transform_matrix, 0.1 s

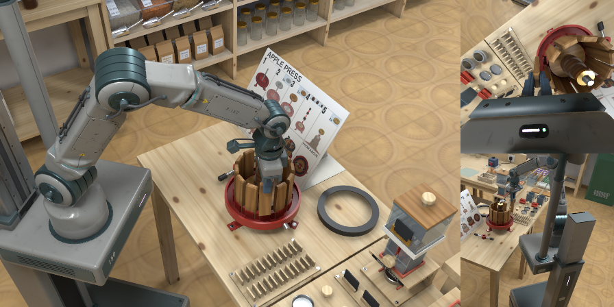R 519 163 1022, 0 0 -100, -40 92 0, 11. Base. Camera 647 -653 1936, -19 69 -70, 97 26 0
matrix: -0.918 -0.396 0.003 0.519 -0.396 0.918 0.000 0.163 -0.002 -0.001 -1.000 1.022; gripper: 0.011
base: 0.000 0.000 0.000

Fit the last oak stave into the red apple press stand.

matrix: -0.952 -0.307 0.001 0.516 -0.307 0.952 0.004 0.191 -0.002 0.004 -1.000 1.012; gripper: 0.000
